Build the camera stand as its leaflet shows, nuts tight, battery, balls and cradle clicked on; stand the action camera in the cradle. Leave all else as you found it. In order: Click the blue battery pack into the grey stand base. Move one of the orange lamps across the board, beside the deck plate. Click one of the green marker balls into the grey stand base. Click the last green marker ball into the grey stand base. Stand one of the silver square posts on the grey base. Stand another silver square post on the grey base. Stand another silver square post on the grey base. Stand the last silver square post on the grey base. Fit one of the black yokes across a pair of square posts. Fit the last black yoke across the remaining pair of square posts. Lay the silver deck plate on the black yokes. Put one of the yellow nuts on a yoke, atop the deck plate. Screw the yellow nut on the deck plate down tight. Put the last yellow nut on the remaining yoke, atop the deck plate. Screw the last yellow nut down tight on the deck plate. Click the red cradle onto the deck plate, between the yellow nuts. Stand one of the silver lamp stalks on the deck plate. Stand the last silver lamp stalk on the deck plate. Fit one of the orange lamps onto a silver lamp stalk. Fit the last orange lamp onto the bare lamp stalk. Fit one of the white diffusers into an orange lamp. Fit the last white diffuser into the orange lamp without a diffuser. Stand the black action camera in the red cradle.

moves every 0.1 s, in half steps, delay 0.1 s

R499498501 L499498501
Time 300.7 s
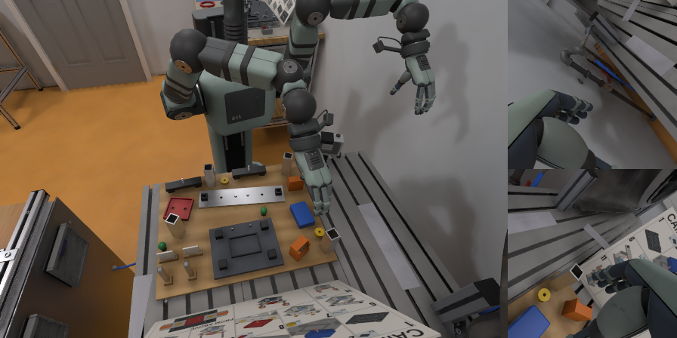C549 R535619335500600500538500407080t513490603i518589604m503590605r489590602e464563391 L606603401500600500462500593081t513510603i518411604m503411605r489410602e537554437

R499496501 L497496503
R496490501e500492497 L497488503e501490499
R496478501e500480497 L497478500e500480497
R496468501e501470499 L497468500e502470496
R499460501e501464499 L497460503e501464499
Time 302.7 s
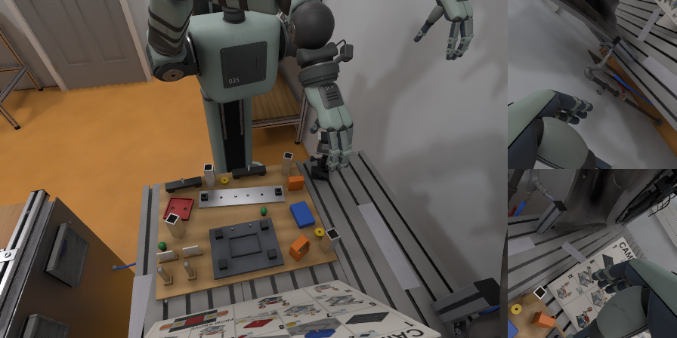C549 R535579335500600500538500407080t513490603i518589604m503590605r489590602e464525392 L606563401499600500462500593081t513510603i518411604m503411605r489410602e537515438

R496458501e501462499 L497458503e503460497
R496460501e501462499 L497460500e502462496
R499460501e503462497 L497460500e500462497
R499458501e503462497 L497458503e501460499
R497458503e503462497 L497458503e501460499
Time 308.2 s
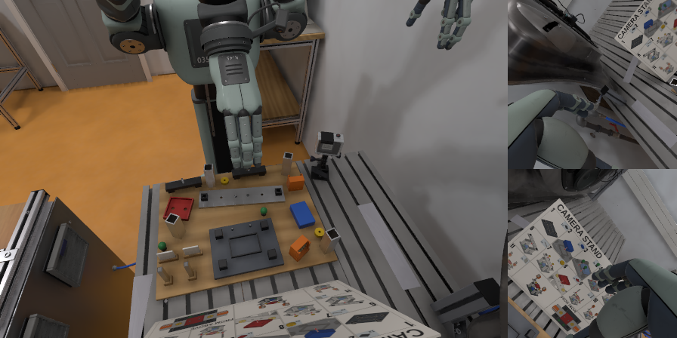C549 R498563318500600500521500402080t513490603i518589604m503590605r489590602e438506386 L579546372499600500479500598081t513511603i520411604m505411605r491466556e518497419

Ri502500500r501451484
Rm502500500r502449462
Rr502466457
hold
Rr501499489
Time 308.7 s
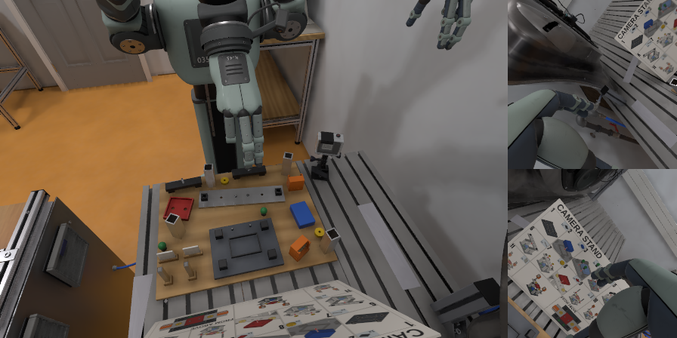C549 R498563318500600500521500402080t513490603i520589604m505590605r491533561e438506386 L579546372499600500479500598081t513511603i520411604m505411605r491466555e518497419

Rr500500495
R491498504t500502501i500495501m500498500r500501497 L492500498t500498501i500505501m500502500
R474498507500498500500t500506501i500491501m500494500 L479504491500504500500t500494501i500509501m500506500e489500504
R446500511500494500500t500509501i500489501m500491500 L467516485500508500500t500491501i500511501m500509500e483500504
R414502518500488500500t500510501i500489500m500489500 L459546481500514498500t500490501i500511500m500511500e481506492
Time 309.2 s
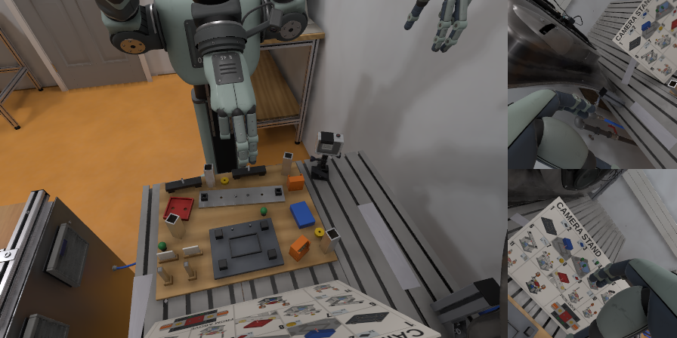C549 R492563319500600500523500403074t513495604i520580606m505584605r492534556e432504386 L576548369499600500482500598075t513505604i520420605m505416605r491466555e516497420

R391508521500484498500t500511500i500496500m500489500 L459578481500520498500t500489500i500504500m500511500e489508483
R382522524500480498500t500505500i500496500m500495500 L465596482500524500500t500495500i500504500m500505500
R384538524500476500500t500504500m500496500 L472602486500528500500t500496500m500504500
R391550523500474502500t500506500i500496500m500497500r500500499 L480604488500532500500t500494500i500504500m500503500
R397560523502474500500t499500500i500501500m500499500 L484604490500532500500t499500500i500499500m500501500e544520465
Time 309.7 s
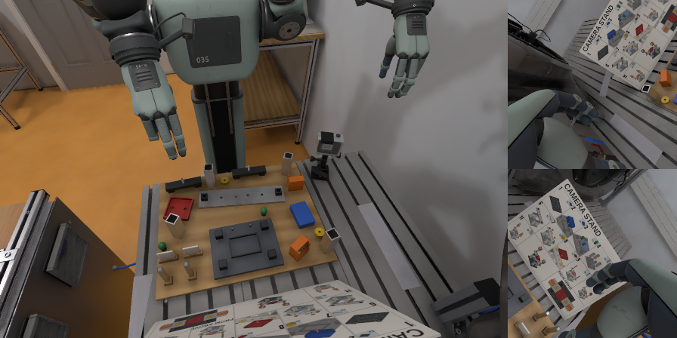C549 R461571325500600499542499409056t513505605i520573606m505574605r492534556e397505388 L568573364500600500506500600056t513495605i520427606m505426605r491466555e518501412

R403568522502474500500t500504500i500499500m500498500 L485606493500530500500t500496500i500501500m500502500e550520468
R407576521500474500500t500499500i500501500m500500499 L485602495500526500500t500501500i500499500m500499500
R412582520500476500500m500499500 L485592495500522500500m500499500
R417584517500478500500m500501500 L487576495500516500500m500499500
R427578515500482500500 L493552496498510500500
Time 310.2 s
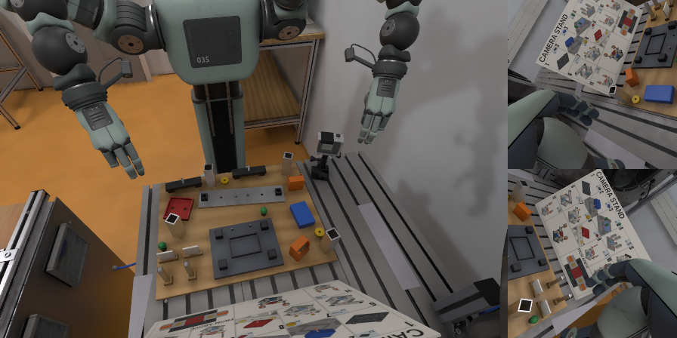C549 R436592330501600500562499421054t513506605i520573606m505573605r492534555e369522391 L564600362500600500528500596055t513494605i520427606m505426605r491466555e530509402

R442566514500486502500 L496532499498506500500m500501500
R461546512500492502500 L499514504
R477528509e479532502
R490512506
hold
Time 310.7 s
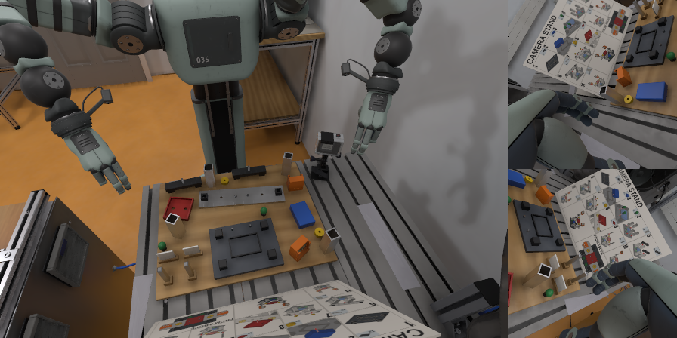C549 R426604332500600500567500426055t513506605i520573606m505573605r492534555e360533393 L563604362500600500531500595055t513494605i520427606m505427605r491466555e532511400

hold
hold
hold
R500496502500498500500
R499496504 L499498504
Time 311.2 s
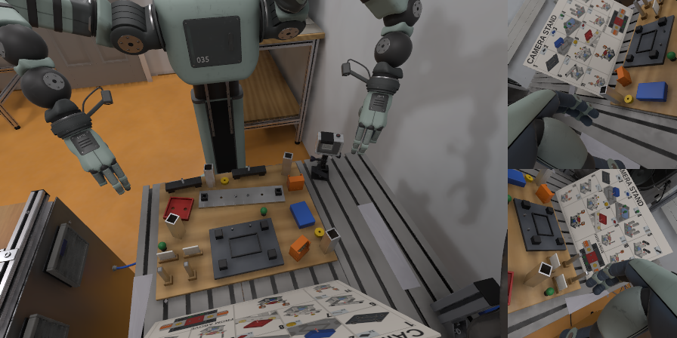C549 R426604332500600500567500426055t513506605i520573606m505573605r492534555e360533393 L563604362500600500531500595055t513494605i520427606m505427605r491466555e532511400

R499496504500500500500
hold
L502498502
hold
L498504500500502500500t500503500i500498500m500497500
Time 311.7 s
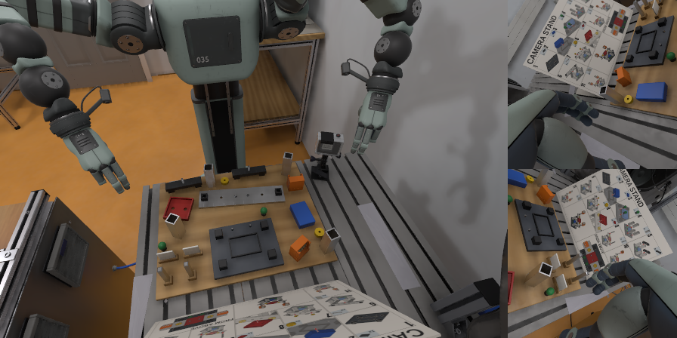C549 R426604332500600500567500426055t513506605i520573606m505573605r492534555e360533394 L563604362500600500531500595055t513494605i520427606m505427605r491466555e532511400

L484516490500506500500
L470534479500516500500
L454556467500534500500
L443572459500550500500
L440580456500562500500e514576446
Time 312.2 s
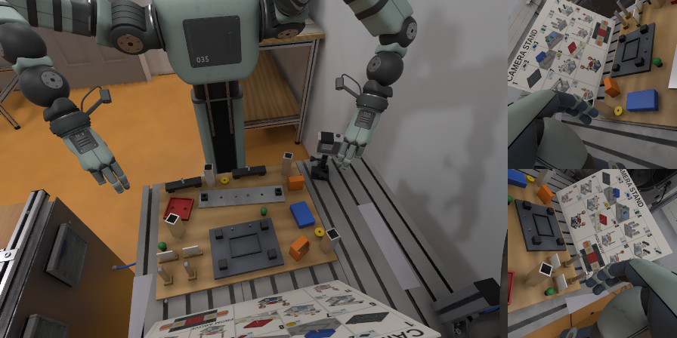C549 R426604332500600500567500426055t513506605i520573606m505573605r492534555e360533394 L553615355500600500553500585059t512497605i520425606m505424605r491466555e533519392

L440580456500566502500
L438580456500566502500e521580460
L439578458500562500500e521578468
L447572462498552500500
L457564470498538502500
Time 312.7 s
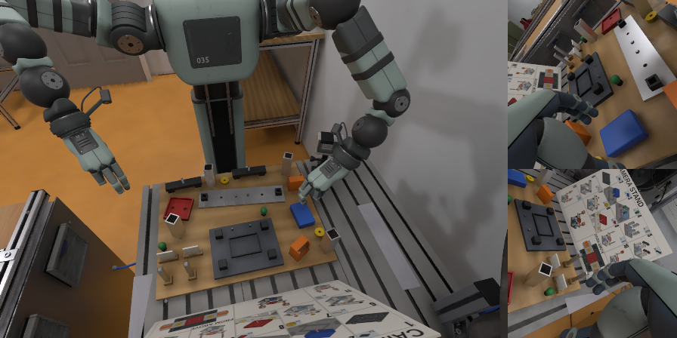C549 R426604332500600500567500426055t513506605i520573606m505573605r492534555e360533394 L536639341500600500593500538060t512497605i520425606m505424605r491466555e537541381

L473550482500522502500
L487532493500508500500
L496514499
L500502502498500500500
hold
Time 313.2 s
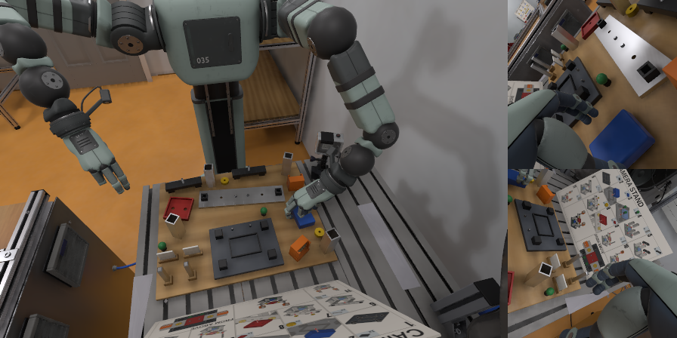C549 R426604332500600500567500426055t513506605i520573606m505573605r492534555e360533394 L533646339500600500595500531060t512497605i520425606m505424605r491466555e537549379

hold
L505504505
L507512508
L507518508
L505522507498500502500t500499500i500501500m500502500
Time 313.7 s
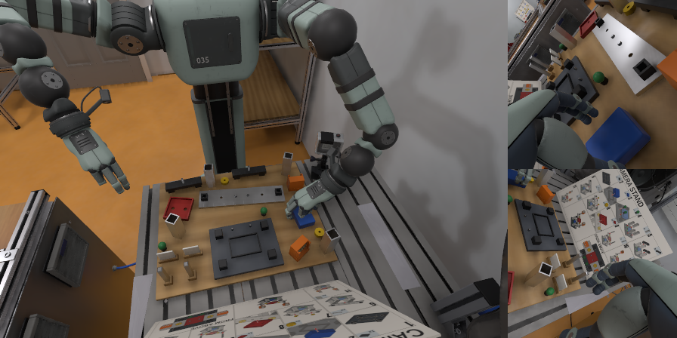C549 R426604332500600500567500426055t513506605i520573606m505573605r492534555e360533394 L534649340500600500595500531060t512497605i520425606m505424605r491466555e538551379

L501518504t500496500i500504500m500505500
L500512502t500492500i500508500m500509500
Lt500489500i500510500m500510500
L502500502t500497500i500501500m500502500
Lt501488499i500505500m500506499r500500498
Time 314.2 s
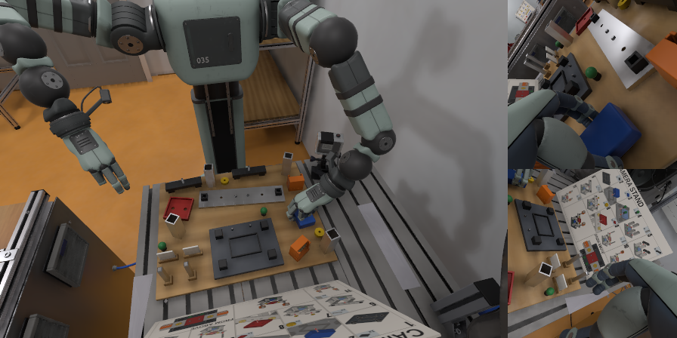C549 R426604332500600500567500426055t513506605i520573606m505573605r492534555e360533394 L534651340500600499595501531044t513489605i520433606m505433605r491466555e539553379

Lt502478495i499510498m500510497
Lt502472493i499514498m500514496r500500498
Lr500500498
L500496502t502472493i499516497m499516496r500500498
L500482502r500500498
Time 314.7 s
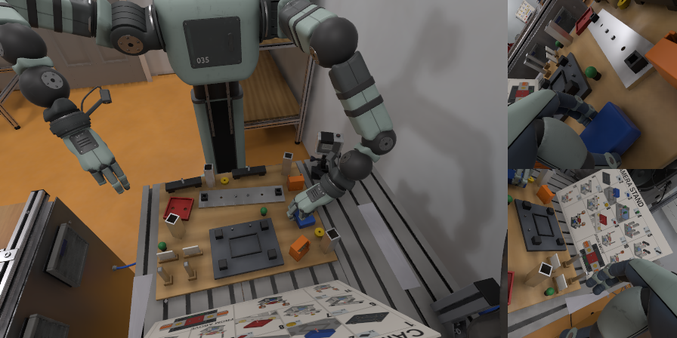C549 R426604332500600500567500426055t513506605i520573606m505573605r492534555e360533394 L535651340500600499595501531040t513486605i520433605m506433605r491466552e539553379

L496466501500498500500r500500498
L477454491500480500500t502472492i499515497r500500498
L458448479500460500500
L444458474500446500500r500499498
L441476471500436500500
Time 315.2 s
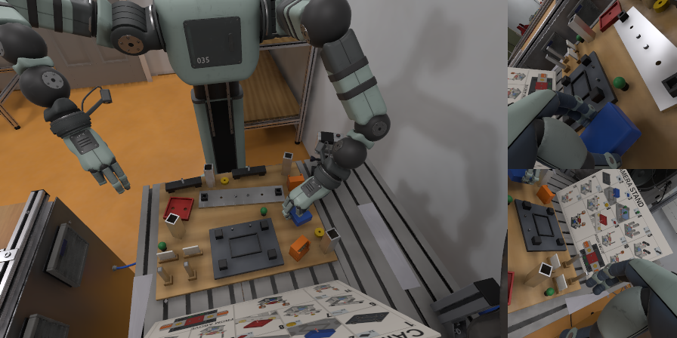C549 R426604332500600500567500426055t513506605i520573606m505573605r492534555e360533394 L526640336499600499583501555040t513487605i520434605m505434605r491466549e529540380

L441488469500430500500e442456514
L445492470500430500500t501472492r500499498e459456518
L447496472500430500500e470464516
L447498472500428500500e473478513
L443498469500428500500e474494505
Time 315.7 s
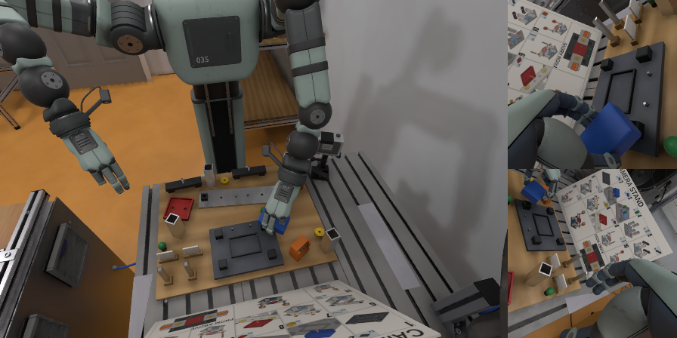C549 R426604332500600500567500426055t513506605i520573606m505573605r492534555e360533394 L511639327499600500531500595040t512487604i520434605m505434605r491464547e518530384

L440500466498430500500e472514496
L438506466498438498500e470536485
L441512469500446500500e469552481
L461518479500466500500e484552480
L483522492500486500500e501542484
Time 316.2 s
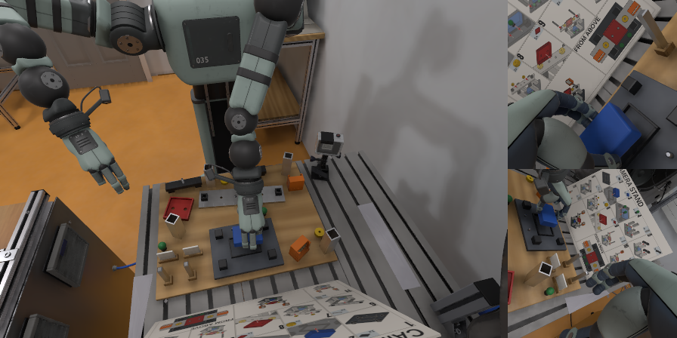C549 R426604332500600500567500426055t513506605i520573606m505573605r492534555e360533394 L495643318500600500479500598040t512487604i520434605m505434605r491464547e511539381

L498514500e506526489
L502504502e501512496
hold
hold
hold
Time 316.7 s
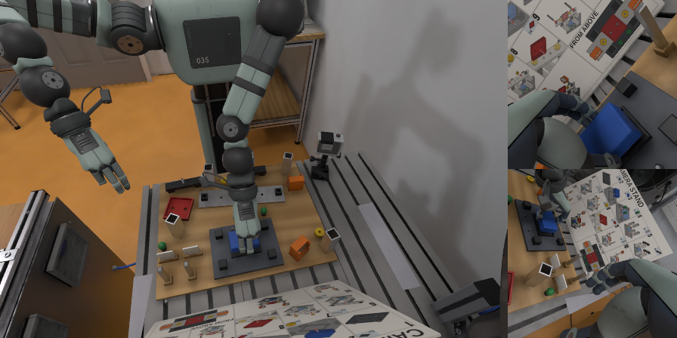C549 R426604332500600500567500426055t513506605i520573606m505573605r492534555e360533394 L495644318500600500479500598040t512487604i520434605m505434605r491464547e512541380

L502502500
L502506498498498498500
L502508498499498496500e499520494
L502508500e506518493
L504508501e508516493
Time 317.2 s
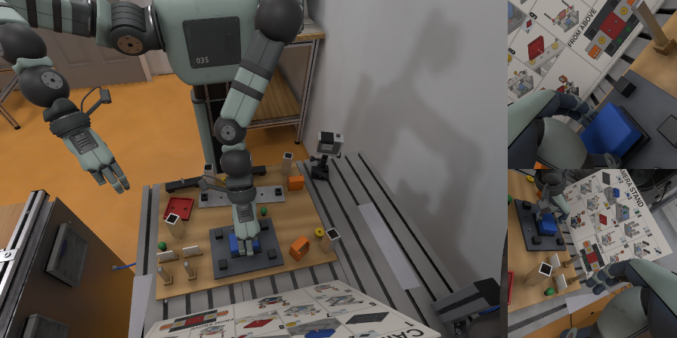C549 R426604332500600500567500426055t513506605i520573606m505573605r492534555e360533394 L495646317502600500478501598040t512487604i520434605m505434605r491464547e512544379

L502508502e510516494
L500508502e510518494
L500510502e509516496
L498512502e507518495
L498514502e508522493
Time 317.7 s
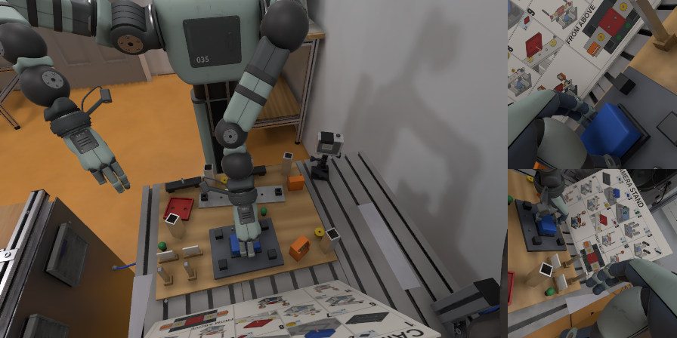C549 R426604333500600500567500426055t513506605i520573606m505573605r492534555e360533394 L496648317502600499478501597040t511488604i520435605m505435605r491464547e515547378

L497516503t504470492i499512498e510522494
L497520503e507522495
L497522503e505524495
L500500500500500500500e496502499
L500498502
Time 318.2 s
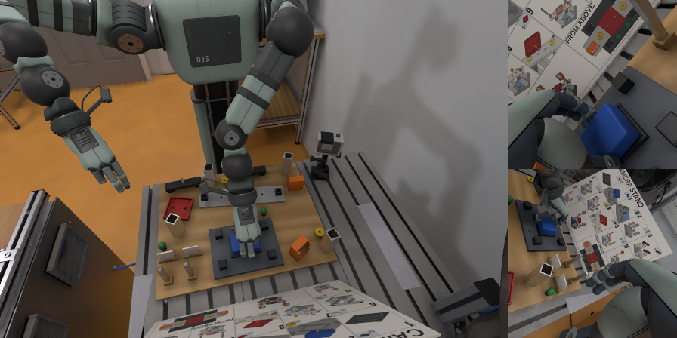C549 R426604333500600500567500426055t513506605i520573606m505573605r492534555e360533394 L496648317502600499477501597040t511488604i519435605m505435605r491464547e517549378

hold
L498502502
hold
hold
L502498500
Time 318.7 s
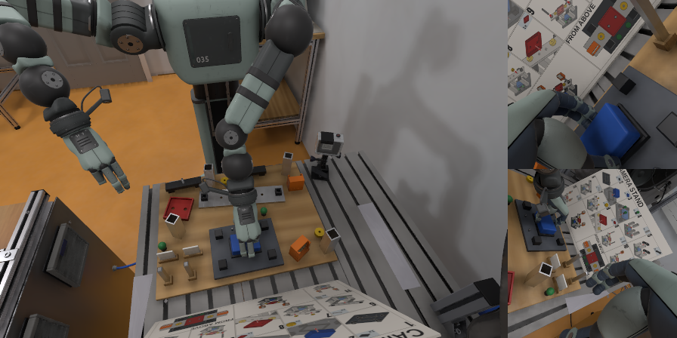C549 R426604332500600500567500426055t513506605i520573606m505573605r492534555e360533394 L496648317502600499477501597040t511488604i519436605m505435605r491464547e517548378

hold
hold
hold
L502498502
hold
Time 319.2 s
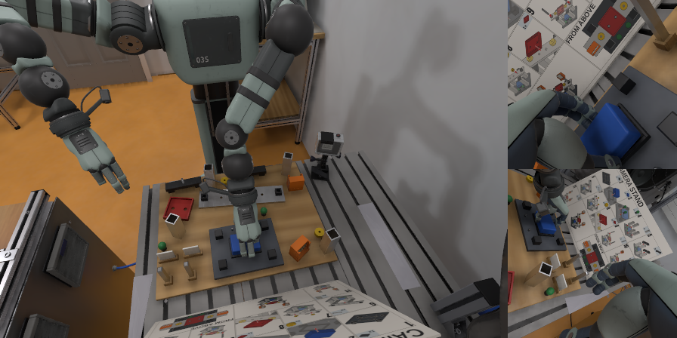C549 R426604332500600500567500426055t513506605i520573606m505573605r492534555e360533394 L496648317502600499477501597040t512488604i519435605m505435605r491464547e517548378

hold
hold
hold
L502498502
hold
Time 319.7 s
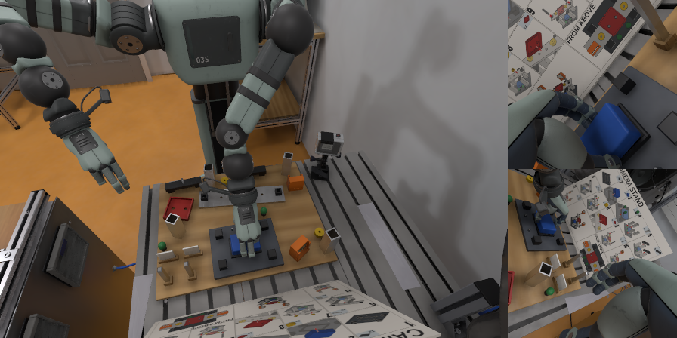C549 R426604332500600500567500426055t513506605i520573606m505573605r492534555e360533394 L496648317502600499477501597040t512488604i519435605m505435605r491464547e517548378

hold
hold
Lt501480497i500509499m500509498
Lt500495500i500502500m500502500
Lt500501500i500499500m500499500
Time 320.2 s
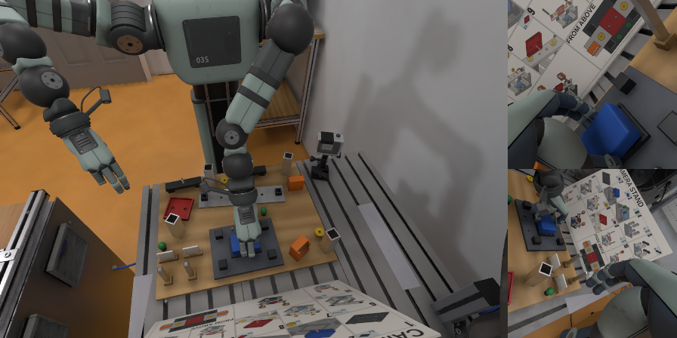C549 R426604332500600500567500426055t513506605i520573606m505573605r492534555e360533394 L496648317502600499477501597042t512489605i520435605m505435606r491464547e517547378

hold
Lt500500499i500499500m500499500
Lt500500499i500499500m500499500
Lt500503500i500496500m500496500
Lt501506500i500493500m500494499r500501503
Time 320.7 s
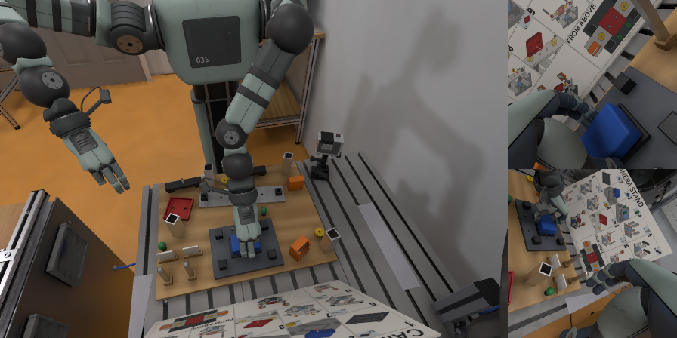C549 R426604332500600500567500426055t513506605i520573606m505573605r492534555e360533394 L496648317502600499477501597046t512491604i520433605m505432606r491464547e517547378

Lt501504500i500495500r500502505
Lt501501500i500498500m500498500r500502506
Lr500501505
Lr500500504
hold
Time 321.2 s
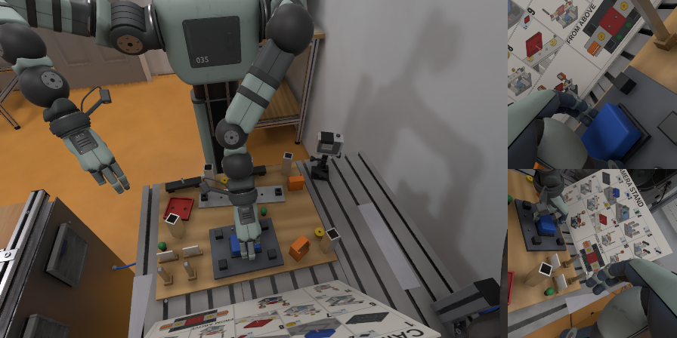C549 R426604332500600500567500426055t513506605i520573606m505573605r492534555e360533394 L496648317502600499477501597054t513495604i520428605m505428605r491466554e517547378

L497494503502500502500t500499500
L495488503503502503500
L497484503502502502500
L501484506502500502500
hold
